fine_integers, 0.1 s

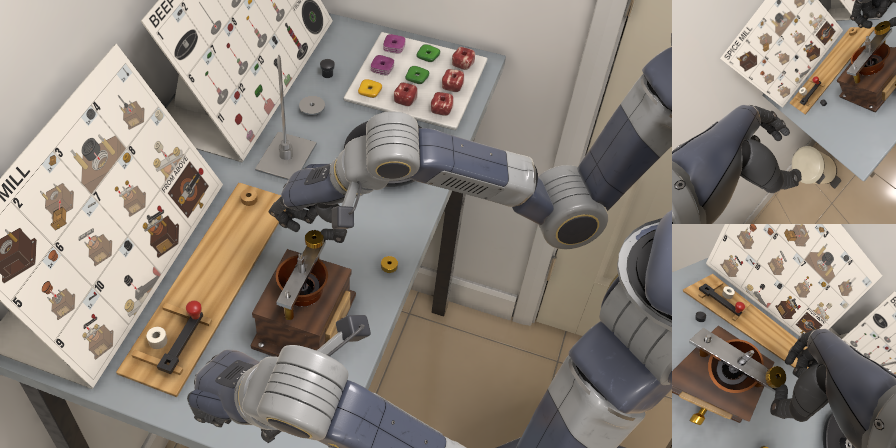R 537 22 133, -1 0 -100, 100 1 -1, 18, tips 15 23 106, 17 69 108, 6 43 74, -10 40 66, -21 39 59. L 473 347 215, 0 0 -100, -94 34 0, 52, tips 15 -13 124, 23 -80 126, 6 -80 125, -10 -40 66, -22 -39 60. Base. Camera 193 744 1127, 25 -59 -77, -93 -38 -1
53735,2167,13277,-21995,-22309,114,1777,1473,2329,10632,1700,6891,10754,638,4321,7375,-996,4017,6562,-2140,3886,5922,47308,34748,21460,-18012,25717,39,5220,1483,-1293,12442,2334,-8008,12552,640,-8017,12545,-974,-4032,6566,-2156,-3903,5991,0,0,0

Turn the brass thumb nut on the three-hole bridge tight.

52306,5564,13339,-22010,-22348,66,1667,1707,2463,10667,1703,6905,10792,639,4321,7384,-997,4016,6571,-2047,3872,5869,47354,34985,21361,-18044,25731,-1,5224,1469,-1272,12439,2330,-8003,12554,636,-7971,12550,-978,-4024,6555,-2137,-3906,5998,-33,-32,-2
